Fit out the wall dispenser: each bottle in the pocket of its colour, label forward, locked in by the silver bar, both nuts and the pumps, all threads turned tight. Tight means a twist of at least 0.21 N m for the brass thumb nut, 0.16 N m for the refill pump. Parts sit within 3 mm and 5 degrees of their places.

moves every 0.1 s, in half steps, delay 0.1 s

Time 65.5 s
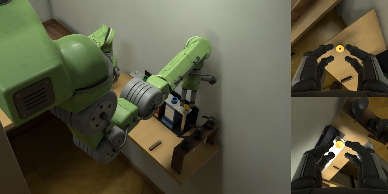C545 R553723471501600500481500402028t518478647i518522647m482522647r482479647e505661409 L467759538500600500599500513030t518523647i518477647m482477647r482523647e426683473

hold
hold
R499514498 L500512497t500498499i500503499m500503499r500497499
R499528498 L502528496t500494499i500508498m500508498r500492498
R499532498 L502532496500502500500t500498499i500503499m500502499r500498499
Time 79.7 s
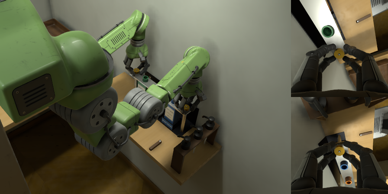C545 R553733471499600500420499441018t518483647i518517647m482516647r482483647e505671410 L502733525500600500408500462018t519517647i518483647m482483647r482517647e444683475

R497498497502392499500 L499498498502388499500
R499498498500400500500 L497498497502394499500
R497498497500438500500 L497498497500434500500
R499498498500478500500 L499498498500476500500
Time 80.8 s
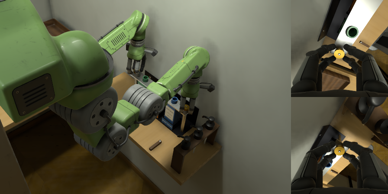C545 R553733471500600500484500401018t518483647i518517647m482516647r482483647e505668410 L502733525500600500465500406018t519517647i518483647m482483647r482517647e444684475

hold
Rt500506500i500494500m500495500r500506500 Lt500495500i500505500m500505500r500495500
hold
Rt500506500i500494500m500495500r500506500 Lt500495500i500505500m500506500r500495500
Rt500506500i500494500m500495500r500506500 Lt500495500i500505500m500506500r500495500
Rt500506500i500494500m500495500r500506500 Lt500495500i500505500m500506500r500495500
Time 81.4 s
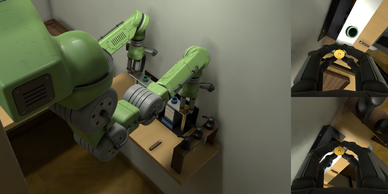C545 R553733471500600500484500401008t518489647i518512647m482512647r482488647e505668410 L502733525500600500465500406010t519513647i518487647m482487647r482513647e444684475

Rt500501499i500496499m500495500r500506499 Lt500495500i500505500m500506500r500495500
R497498497t500500499i500499499m500495500r500506499 Lt500495500i500506500m500505500r500495500
Rt500509496i500488495m500490496r500511495 Lt500498499i500503499m500503499r500498499
Rt500523489i500471483m500474484r500527484 Lt500486493i500521489m500521489r500480489
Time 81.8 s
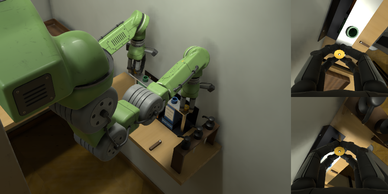C545 R553733471500600500484500401003t518491647i518509647m482508647r482492647e505668410 L502733525500600500465500406001t519508647i518491647m482493647r482508647e444684475

Rt500527485i500465477m500467477r500533477 Lt500473484i500537475m500538474r500463475
Rt500526484i500466476m500466476r500534475 Lt500467476i500545462m500546461r500455463
Rt499522486i500470479m500470479r500530479 Lt499471479i500540466m500542464r500460467
Ri500471480m500471480r500529480 Lt498475484i500535474m500537472r500465475
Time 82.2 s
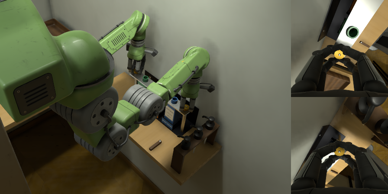C545 R553733471500600500484500401000t520497645i518502644m482503645r482498644e505668410 L502733525500600500465500406000t520503645i518497645m482497646r482502644e444684475

R497494497502502499500 L497494497500502500500t498479487i500530480m500532478r500470480
R497494497502504499500 L497494497500506500500
R499494498500508500500 L497496497500508500500t498476484i500534475m500536473r500467476
R499496498500516500500 L497496497500516500500t499479487i500530479m500533477r500470480
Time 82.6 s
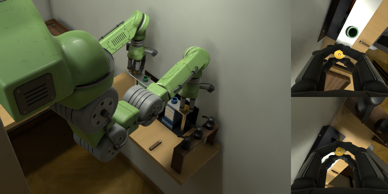C545 R553733471500600500483500401000t520496646i518503644m482504645r482498644e505669409 L502733525500600500463500407000t520502645i518497645m482496646r482502644e444684475

R497496497500526500500 L497496497500526500500
R497496497500552500500 L497496497500550500500
R497496497500586500500 L497496497500582500500
R497496497500608500500e504506505 L497496497499602498500i500531479e503496503
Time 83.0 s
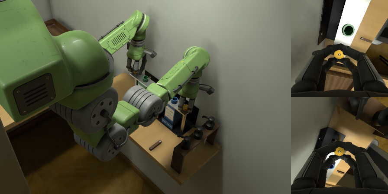C545 R553733471500600500461500408000t520496646i518502644m482504645r482498644e505669409 L502733525500600500444500417000t520502645i518496645m482496646r482502644e444684475

R497496497500616500500t499524484i500469478m500468477r500531477 L497496497500608500500t498478486i500533477m500534475r500468478
R497496497500618500500t499527481i500465474m500465473r500535473 L497496497500610500500t498475483i500536473m500538471r500465474
R497496497500618500500t499530479i500462470m500462469r500538469 L497496497500610500500t498472480i500540468m500541466r500461469
R499496496500616500500t498531477i500461467m500460466r500539467 L497496497500610500500t498471478i500541465m500542463r500460466
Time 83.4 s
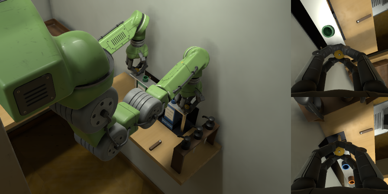C545 R553733471500600500406500467000t520496646i518502644m482504645r482498644e505672409 L502733525500600500402500481000t520502645i518496645m482497646r482502644e444683475

R499496496500616500500 L497496497500610500500t498472479
R499496496500618500500i500461468 L497496497500610500500r500460467
R499496496500618500500 L497496497500610500500
R499496496500616500500m500460467 L497496497502610499500
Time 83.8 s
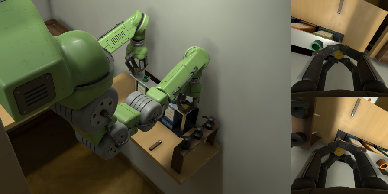C545 R553733471500600500414500550000t520495646i518502644m482504645r482498644e505675409 L502733526500600500419500558000t520501644i518496645m482497646r482502644e444682474

R499496496500616500500 L497496497502610499500
R499494496500618500500 L497496497501610502500
R499496496500618500500t499532477 L497496497501610502500
R497496497500616500500m500459466 L496496495500610500500
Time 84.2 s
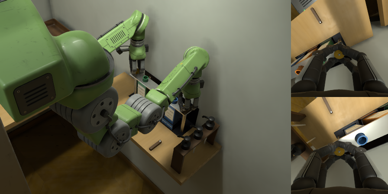C545 R553733471500600500483500598000t519495646i518502644m482505645r482499644e505678410 L502733526500600500487500599000t520501644i518495646m482497646r482502644e444680474

R496496495500616500500 L496496495500610500500
R496496495500618500500 L496496495500610500500i500543464
R496496495500618500500 L496496495500610500500
R496496495500590500500 L495496497502610499500
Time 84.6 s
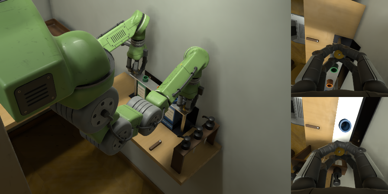C545 R553733471500600500564500577000t520495646i518501644m482505646r482499644e505681410 L502733526500600500563500577000t520501644i518494646m482497646r482502644e444678474

R496496495500544500500m500458465 L495496497502610499500i500544463
R497496497500512500500 L495496497500584500500
L496496498500542500500
Rt498533476 Li500545462
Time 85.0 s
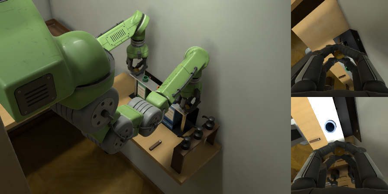C545 R553733471500600500590500544000t520494647i518501644m482505646r482499644e505682410 L502733525500600500599500514000t520501644i518493647m482496646r482503644e443676474

Rt498529480i500467475m500463472r500533475 Lt499475481
Rt498526484i500470479m500466476r500530479 Lt499475482
R496496495502496499500t499523486i500474482m500470479r500526482 L495496497500494500500t499478485i500541467m500539468r500464471
R496496495502488499500t499510493i500489493m500485490r500511493 L495496497500486500500t499493495i500524484m500521486r500481488
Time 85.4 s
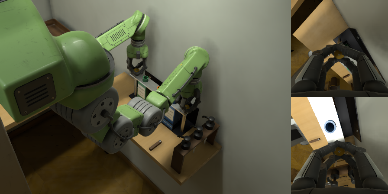C545 R553733471500600500589500545000t520494647i518501644m482505646r482499644e505682410 L502733525500600500600500508000t520499642i518493647m482496646r482502644e443675474

R497496497500462500500t499494499i500509501m500504499r500491501e501500502 L496496498500460500500t499511503i500500497m500496498r500505500e503482503
R497496497500426500500t499489500i500516503m500512501r500484503 L496496498500422500500t499517504i500491499m500487501r500515502
R497494497500400500500t499487502i500517503m500513502r500483503 L496496498502394499500t499515504m500487501
R497496497500392500500t499490502i500515503m500513503r500485503 L497496500502386499500t499511503i500491501m500488502r500515503
